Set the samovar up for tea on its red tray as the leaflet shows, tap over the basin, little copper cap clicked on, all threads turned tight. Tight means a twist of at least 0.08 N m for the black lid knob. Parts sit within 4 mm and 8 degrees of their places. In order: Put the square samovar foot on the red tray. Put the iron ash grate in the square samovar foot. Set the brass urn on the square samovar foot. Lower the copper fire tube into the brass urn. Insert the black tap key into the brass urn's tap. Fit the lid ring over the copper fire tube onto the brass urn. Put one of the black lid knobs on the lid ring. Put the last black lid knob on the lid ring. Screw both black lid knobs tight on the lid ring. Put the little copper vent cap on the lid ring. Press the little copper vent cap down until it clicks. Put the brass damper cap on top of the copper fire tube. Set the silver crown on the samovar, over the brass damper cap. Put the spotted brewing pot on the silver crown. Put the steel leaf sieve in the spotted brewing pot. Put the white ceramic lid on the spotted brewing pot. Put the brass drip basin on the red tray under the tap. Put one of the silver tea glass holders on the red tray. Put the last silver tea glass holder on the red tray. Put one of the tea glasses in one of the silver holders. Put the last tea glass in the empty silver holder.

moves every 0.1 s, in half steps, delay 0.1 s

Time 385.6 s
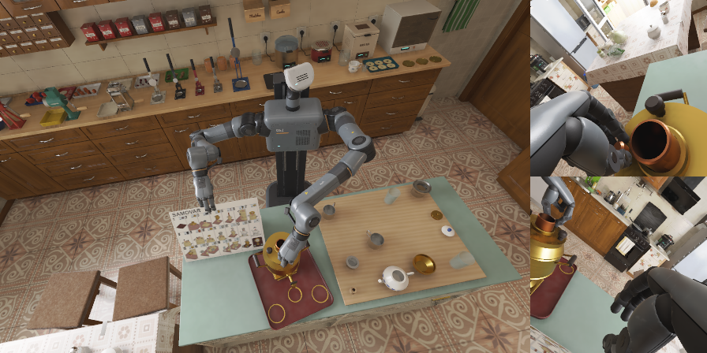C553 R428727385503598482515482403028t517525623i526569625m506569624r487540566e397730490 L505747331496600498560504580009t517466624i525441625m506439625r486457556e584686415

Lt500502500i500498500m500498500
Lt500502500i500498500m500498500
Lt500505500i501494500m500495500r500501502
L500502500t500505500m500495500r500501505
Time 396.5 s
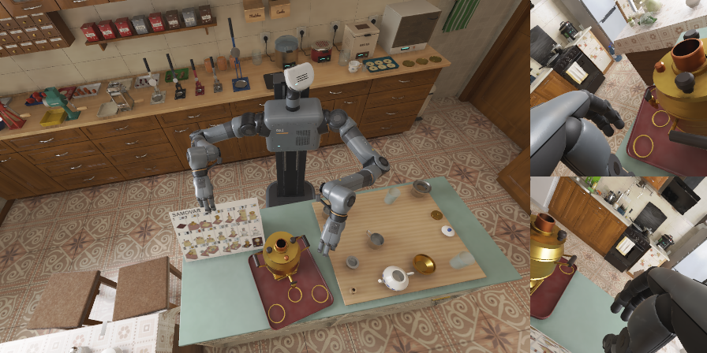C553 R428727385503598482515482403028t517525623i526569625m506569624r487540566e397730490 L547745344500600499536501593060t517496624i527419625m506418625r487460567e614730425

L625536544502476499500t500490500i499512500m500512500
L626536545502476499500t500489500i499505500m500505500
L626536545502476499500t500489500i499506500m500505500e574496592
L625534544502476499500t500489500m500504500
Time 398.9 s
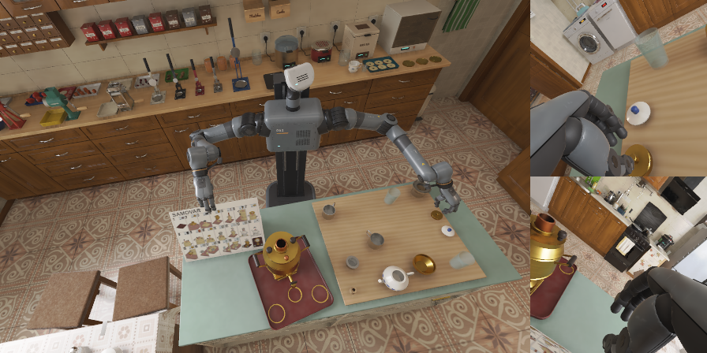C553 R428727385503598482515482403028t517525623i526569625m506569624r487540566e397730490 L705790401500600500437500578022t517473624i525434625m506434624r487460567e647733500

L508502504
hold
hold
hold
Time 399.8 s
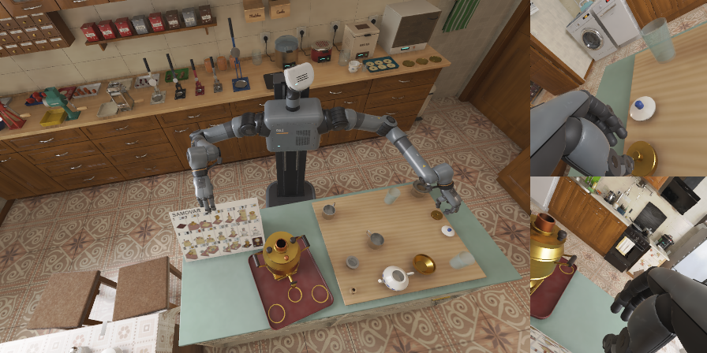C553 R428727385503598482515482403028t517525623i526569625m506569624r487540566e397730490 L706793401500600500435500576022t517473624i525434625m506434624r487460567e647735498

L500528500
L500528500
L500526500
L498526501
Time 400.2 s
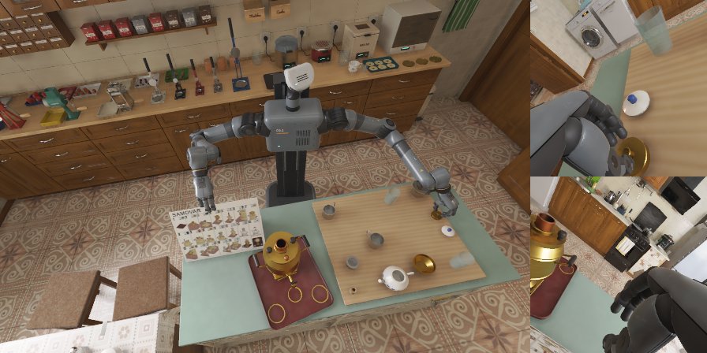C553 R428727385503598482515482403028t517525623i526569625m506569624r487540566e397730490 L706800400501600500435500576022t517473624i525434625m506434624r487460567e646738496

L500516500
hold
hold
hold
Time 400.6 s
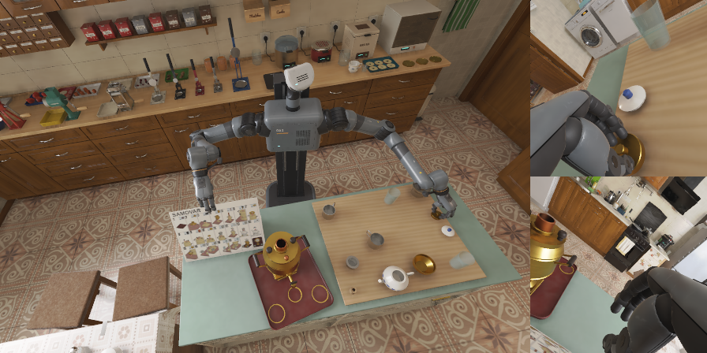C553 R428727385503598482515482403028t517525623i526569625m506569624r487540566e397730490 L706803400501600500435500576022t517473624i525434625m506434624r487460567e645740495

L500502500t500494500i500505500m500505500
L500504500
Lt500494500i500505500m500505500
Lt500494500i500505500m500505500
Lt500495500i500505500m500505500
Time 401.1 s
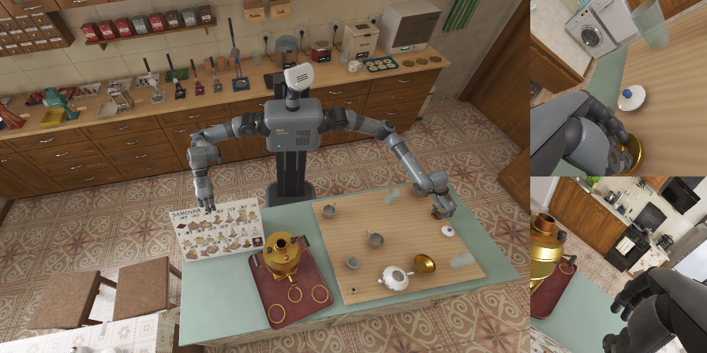C553 R428727385503598482515482403028t517525623i526569625m506569624r487540566e397730490 L706804400501600500435500576011t517467624i525439625m506439625r487460567e645740495

Lt500494500i500505500m500501500
Lt500499500i499506500m500499500
Lt500500499i499506500
L501500502t501493498i500502499m500504499
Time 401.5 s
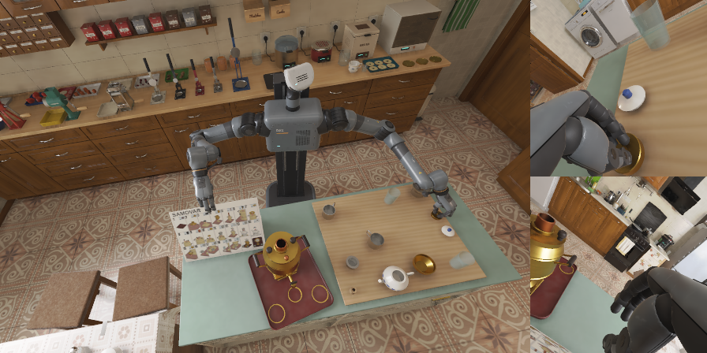C553 R428727385503598482515482403028t517525623i526569625m506569624r487540566e397730490 L706804400501600500435500576007t517465625i524444625m506439625r487460567e645740495

L500492500t501487496i500503498m500508497r500500498
L499466498t501485496i500504497r500500497
L490440497500502500500t501487496
L454430488500510500500m500508497r500500497
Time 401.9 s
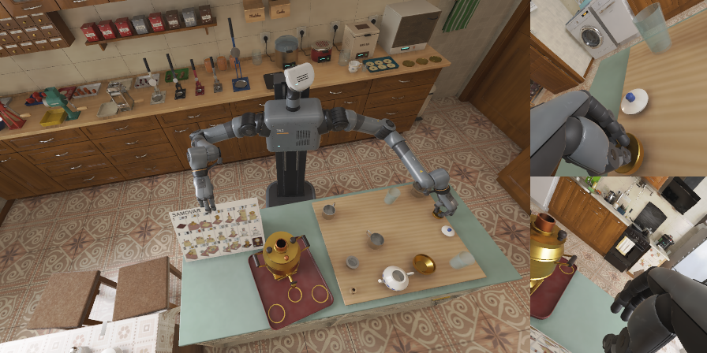C553 R428727384503598482515482403028t517525623i526569625m506569624r487540566e397730490 L706799400501600500435500576003t517463624i524446624m506440625r487460564e646739496

L414430476500518500500r500500497e507468531
L388440469500524500500t501486495m500509496e506472523
L377450465500526500500t501485494i500505498m500510495r500500497
L374456465501528502500t501484494
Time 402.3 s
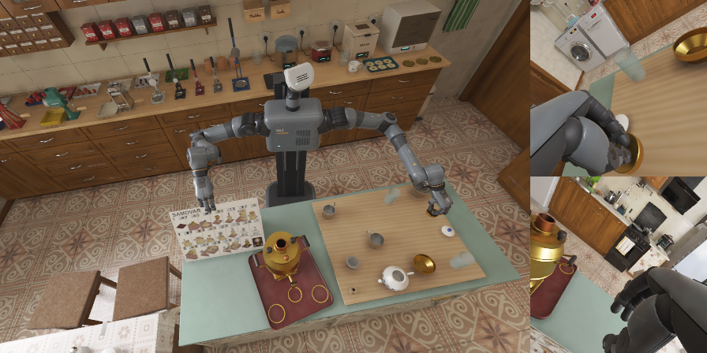C553 R428727385503598482515482403028t517525623i526569625m506569624r487540566e397730490 L687785395501600500446501584003t517462624i524446624m506440625r487460561e647733502

L373456463501528502500m500511495r500500497
L373456463498528501500r500499498
L370456463498528501500r500499498e508480478
L372456464501528502500
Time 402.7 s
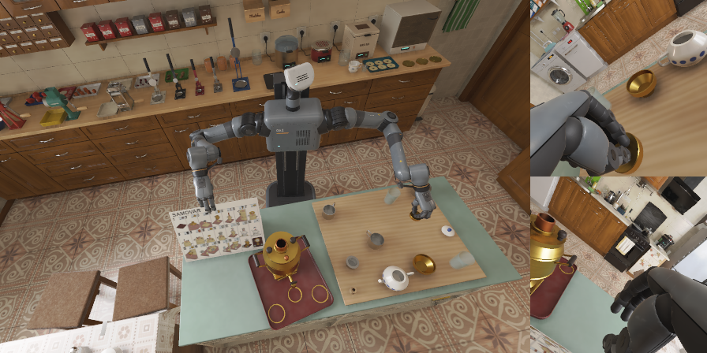C553 R428727385503598482515482403028t517525623i526569625m506569624r487540566e397730490 L659776387501600500464501593002t517462623i524447623m506440625r487459558e648731501

L373456463501528502500
L373456463500526503500r500499499
L372456464501526502500
L372456464500528500500
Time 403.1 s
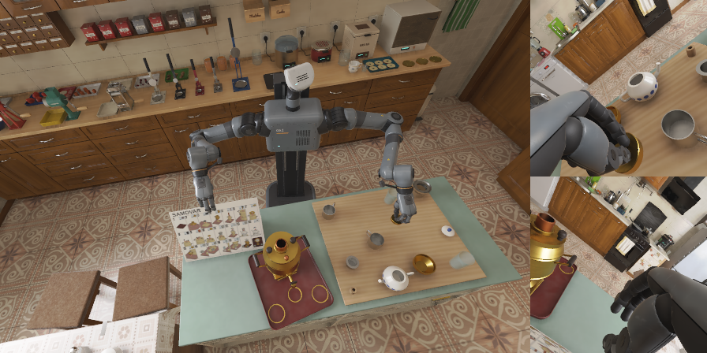C553 R428727385503598482515482403028t517525623i526569625m506569624r487540566e397730490 L631767379501600500484500599002t517462623i524447623m506440625r487458557e650725493

L373454463498528501500
L373454463500528503500
L373456463500528503500
L373456463498528501500
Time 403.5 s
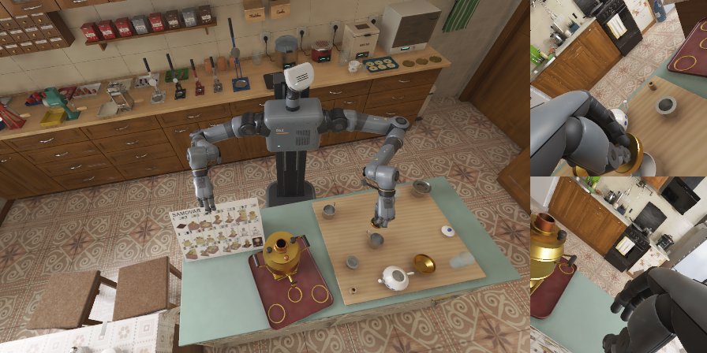C553 R428727385503598482515482403028t517525623i526569625m506569624r487540566e397730490 L604757372501600501505499600002t517462623i524447623m506440625r487458557e650720477

L372456464498528501500
L372456464500526503500i500503499m500512495r500499500
L372456464501526502500
L372454464500528500500
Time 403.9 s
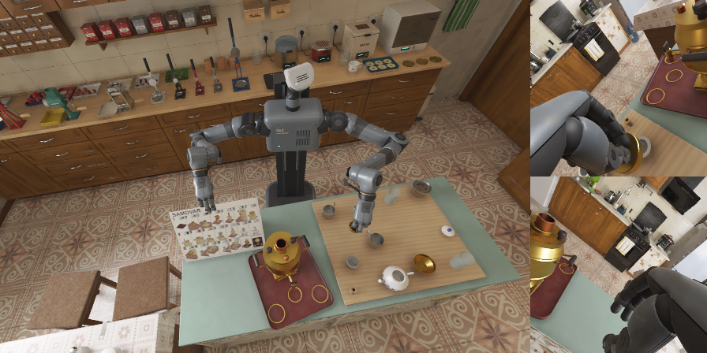C553 R428727385503598482515482403028t517525623i526569625m506569624r487540566e397730490 L576748364500600501524499597002t517462623i524447623m506440625r486457557e642725455

L372454464498528501500
L373454466498528501500
L374454465498526501500
L374456465498526501500
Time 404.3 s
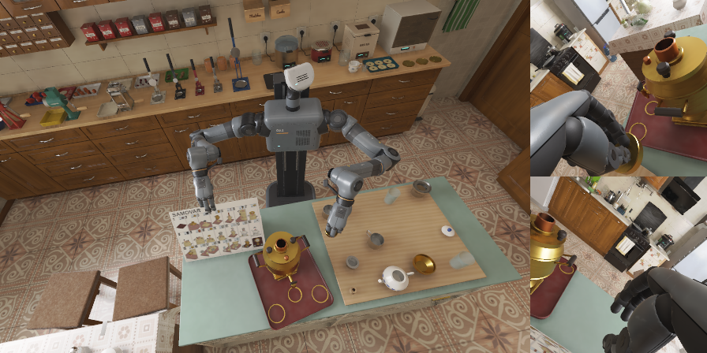C553 R428727385503598482515482403028t517525623i526569625m506569624r487540566e397730490 L549738356501600501544499590002t517462623i524447624m506440625r486457557e626726433

L373456466500526503500
L373456466500528503500
L374458465498528501500
L377464465498526501500
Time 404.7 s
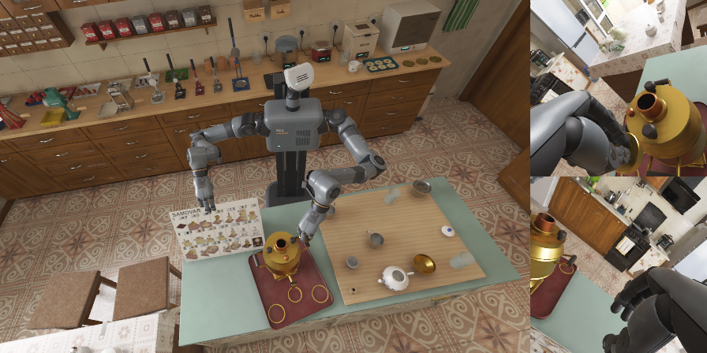C553 R428727385503598482515482403028t517525623i526569625m506569624r487540566e397730490 L521729348501600501562499578002t517462623i524447624m506440625r486457557e604719418

L388476469498522501500
L427508479498514501500
L470536488500506503500
L498532494498502504500
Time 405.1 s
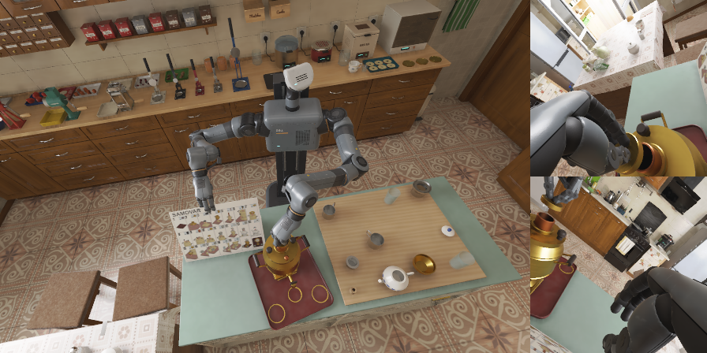C553 R427728385503598482515482403028t517525623i526569625m506569624r487540566e397730490 L500727343501600501572498569002t517462623i524447624m506440625r486457557e582712412

hold
Li500502500m500513494
hold
hold
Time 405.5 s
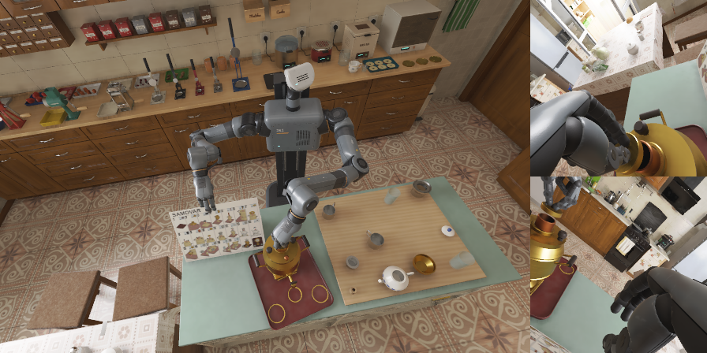C553 R428727385503598482515482403028t517525623i526569625m506569624r487540566e397730490 L501730343500600500573500569002t517462623i524446624m506440625r486457557e583714412

hold
hold
hold
hold
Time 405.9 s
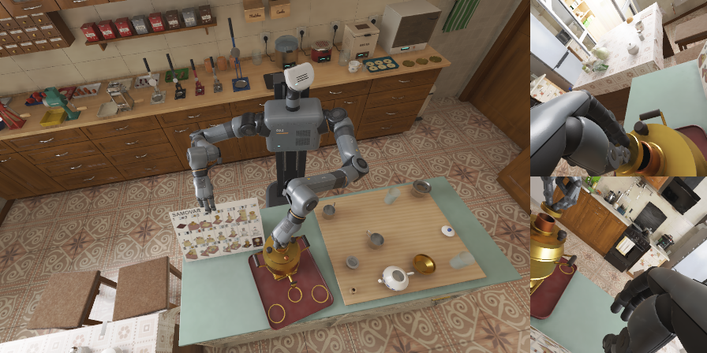C553 R428727384503598482515482403028t517525623i526569625m506569624r487540566e397730490 L501730342500600500573500569002t517462623i524446624m506440625r486457557e583714412

L501500502
hold
hold
hold
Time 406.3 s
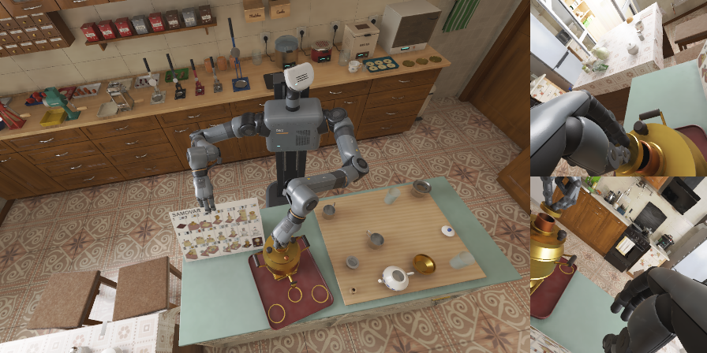C553 R428727385503598482515482403028t517525623i526569625m506569624r487540566e397730490 L501730343500600500573500569002t517462623i524446624m506440625r486457557e583715412

L497508505497500500500
L494516512496500501500
L496518511496500501500
L498514507
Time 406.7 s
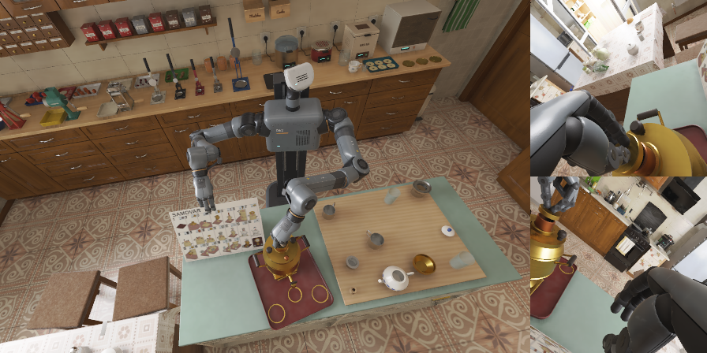C553 R428727385503598482515482403028t517525623i526569625m506569624r487540566e397730490 L500733344499600498573502569002t517462623i524446624m506440625r486457557e584716413

L499512506
L500512503
L500514500
L500514500
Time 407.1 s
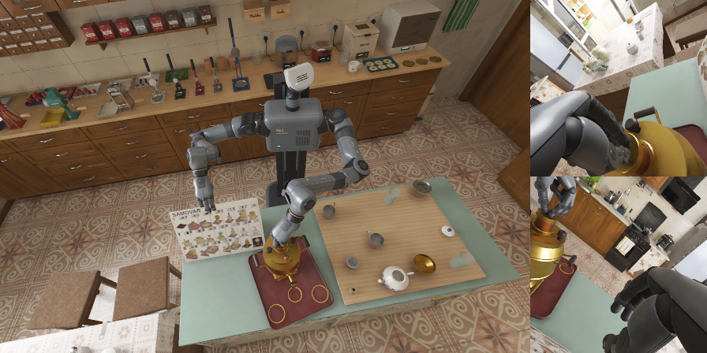C553 R428727385503598482515482403028t517525623i526569625m506569624r487540566e397730490 L500735345499600498573502569002t517462623i524446624m506440625r486457557e585718413

hold
Lt500485495i500502499m500514493
hold
hold
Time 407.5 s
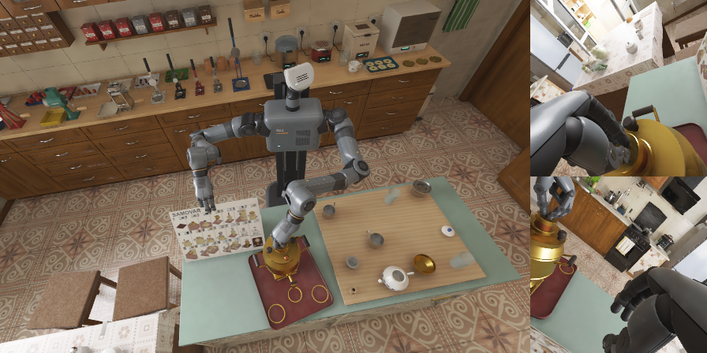C553 R428727385503598482515482403028t517525623i526569625m506569624r487540566e397730490 L500737345499600498573502569002t517462623i524446624m506440625r486457557e586720413

hold
L500500500t500488496m500510495
Lt500496499i500501500m500504499
Lt500501500i500499500m500499500
Lt500501500i500498500m500499500
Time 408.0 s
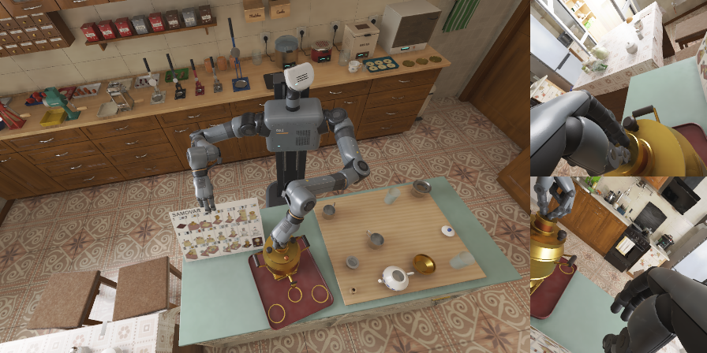C553 R428727385503598482515482403028t517525623i526569625m506569624r487540566e397730490 L500737345499600498573502569003t516463624i524447624m506439625r486457557e585720413

Lt500502500i500497500m500498500
Lt500502500i500497500m500498500
Lt500506499i501493500m500495499r500501501
Lt501512499i501488500m500490499r500501505
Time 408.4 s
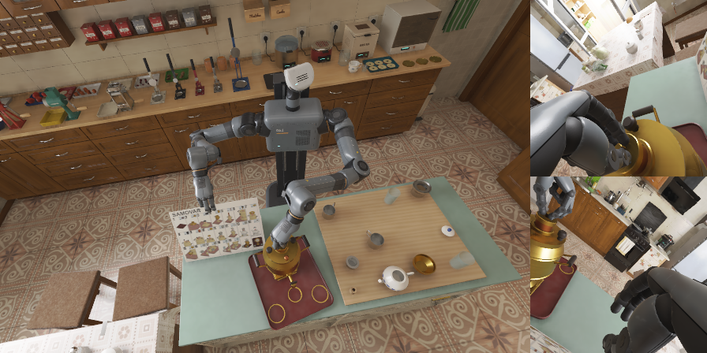C553 R428727385503598482515482403028t517525623i526569625m506569624r487540566e397730490 L500737345499600498573502569008t516465624i524444624m506437626r486457557e585720413

Lt501515500i502483501m500486500r500503507
Lt500517500i502481501m500484500r500502507
Lt500518500i502481500m500483500r500501505
Lt500518500i502482500m500483500r500500503
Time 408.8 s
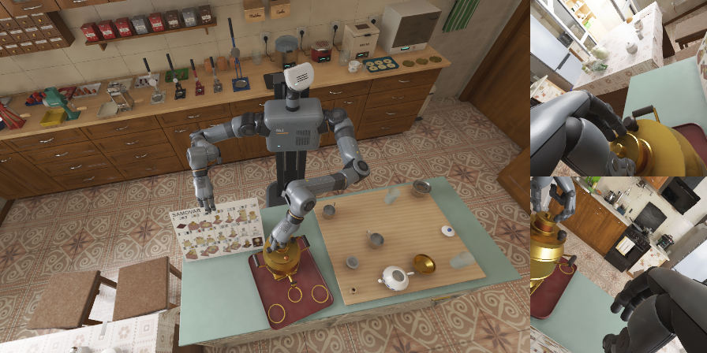C553 R428727385503598482515482403028t517525623i526569625m506569624r487540566e397730490 L500737345499600498573502569038t517480624i526427625m506423625r487460563e585720413

Lt500519500i502482500m500482500r500500502
Lt501515500i502483500m500482499
Lt500516498i501485498m500486499
hold
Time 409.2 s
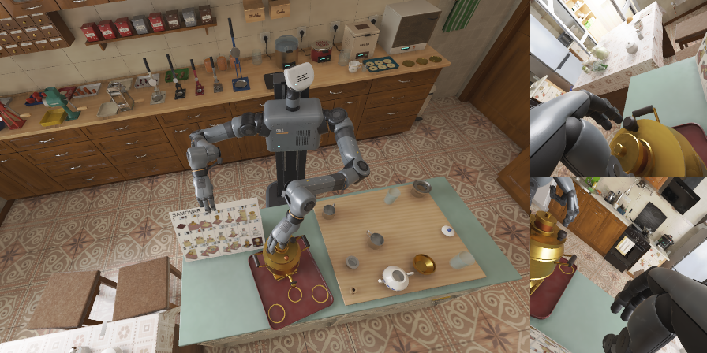C553 R428727385503598482515482403028t517525623i526569625m506569624r487540566e397730490 L500737345499600498573502569083t517502624i528403625m506401625r487460566e585720413

Lm500498500
Li500499500
hold
hold
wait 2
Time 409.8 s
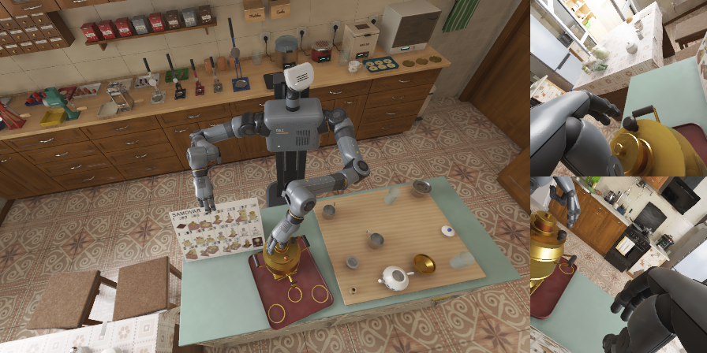C553 R428727385503598482515482403028t517525623i526569625m506569624r487540566e397730490 L500737345499600498573502569096t517512622i529395624m506394624r487460567e585720413

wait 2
L500498500
L500496500
L501492502
L503470500
L511450504e506474498
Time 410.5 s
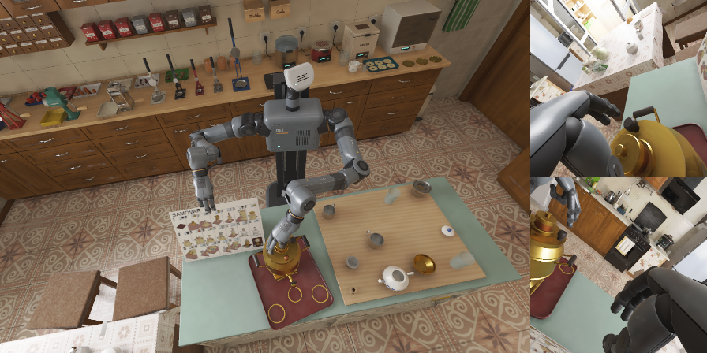C553 R428727385503598482515482403028t517525623i526569625m506569624r487540566e397730490 L500736345499600498573502569096t517512622i529395624m506394624r487460567e585719413

L546460522e545486505
L585484542500498500500
L612510551
L622526554501498502500
